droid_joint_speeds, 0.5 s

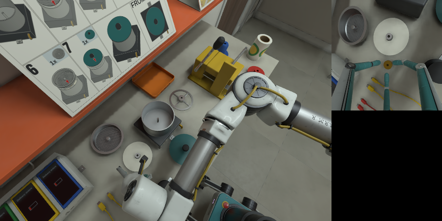R joints 93 6 -102 96 69 -79 -77, 617 135 44, 32 -1 -95, -93 16 -32, 42, tips 0 -28 199, 23 14 199, -23 13 199. Torso joints 318. Camera 508 110 725, 20 -40 -89, -84 -53 5

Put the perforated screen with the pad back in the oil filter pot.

[-0.01, 0.05, 0.11, -0.18, 0.23, -0.11, 0.38, 0.77, 0.000, 0.000, 0.000, 0.001, -0.001, 0.000, -0.001, 0.001, 0.000, 0.001]
